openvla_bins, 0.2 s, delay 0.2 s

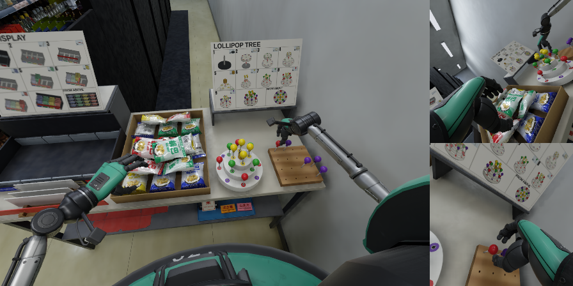R 288 -19 769, 1 64 77, 16 -76 63, 34, tips 15 22 124, 24 71 126, 6 71 125, -10 40 66, -21 39 59. L -238 103 548, 26 14 96, -40 92 -2, 64, tips 15 -7 124, 21 -86 125, 4 -86 125, -12 -87 121, -27 -89 109. Base. Camera 676, 0 -63 -77

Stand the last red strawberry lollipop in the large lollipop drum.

128 135 137 128 128 128 91 128 128 128 128 128 128 128 128 128 128 128 128 128 128 128 128 128 128 128 128 128 168 128 128 128 128 128 128 128 128 128 128 128 128 128 128 128 128 128 128
